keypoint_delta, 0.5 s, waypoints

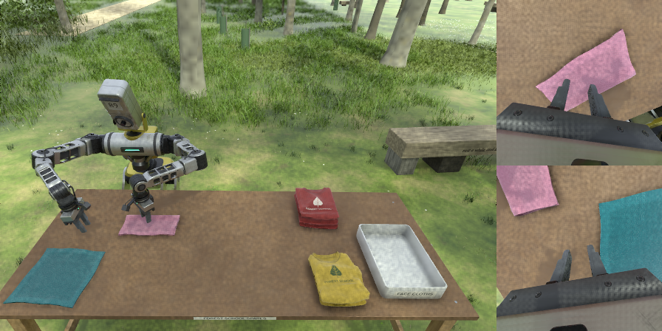R -685 962 974, 18 98 9, 1 9 -100, 31. L -443 967 1043, -4 99 10, -71 -10 70, 35. Base. Camera 1803, 1 54 84, 100 -2 0

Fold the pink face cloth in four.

R417499486502506478499497478 L408504533499508458537494507 B500500500
